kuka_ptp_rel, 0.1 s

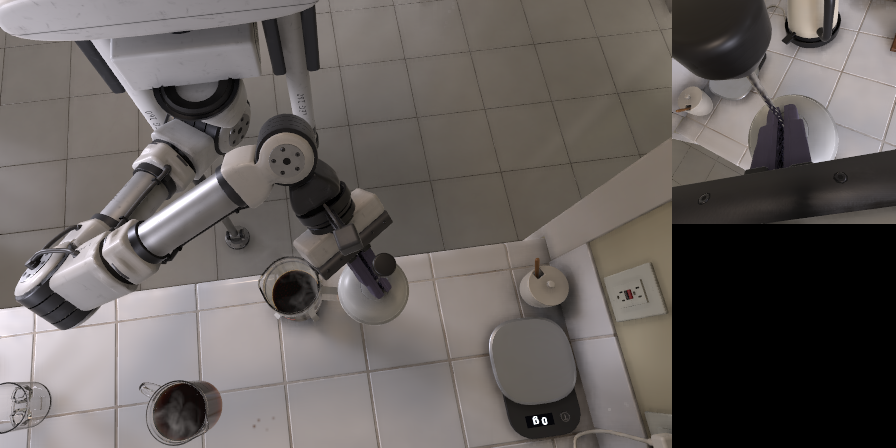R joints 37 103 -45 133 -94 94 -115, 585 225 300, 62 42 -66, 56 -83 1, 3. Torso joints 635. Camera 685 155 924, -29 4 -96, 13 99 0

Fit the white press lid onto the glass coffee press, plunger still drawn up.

PTP_REL {A1 0.13, A2 -0.26, A3 0.18, A4 -0.04, A5 0.22, A6 -0.11, A7 -0.68}
GRIP(0.0)
